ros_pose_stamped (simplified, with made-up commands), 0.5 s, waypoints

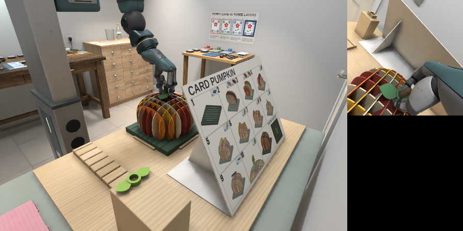R 90 -506 1007, -2 -4 -100, 6 -100 3, 10, tips 15 30 125, 15 67 125, 7 44 69. Base. Camera -351 -936 1246, 66 58 -47, 67 -74 1
pose: {position: {x: 0.0903, y: -0.5062, z: 1.0072}, orientation: {x: 0.999, y: 0.031, z: -0.011, w: 0.017}}
gripper: {position: 0.0099}
thumb: {thumb_x: 0.0150, thumb_y: 0.0304, thumb_z: 0.1248}
index: {index_x: 0.0151, index_y: 0.0671, index_z: 0.1255}
middle: {middle_x: 0.0068, middle_y: 0.0435, middle_z: 0.0691}
base: {forward: 0.0000, left: 0.0000, turn_left: 0.000}

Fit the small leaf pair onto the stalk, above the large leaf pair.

pose: {position: {x: 0.0902, y: -0.5056, z: 1.0073}, orientation: {x: 0.999, y: 0.031, z: -0.011, w: 0.017}}
gripper: {position: 0.0221}
thumb: {thumb_x: 0.0149, thumb_y: 0.0205, thumb_z: 0.1248}
index: {index_x: 0.0152, index_y: 0.0718, index_z: 0.1255}
middle: {middle_x: 0.0063, middle_y: 0.0435, middle_z: 0.0728}
base: {forward: 0.0002, left: 0.0000, turn_left: 0.000}
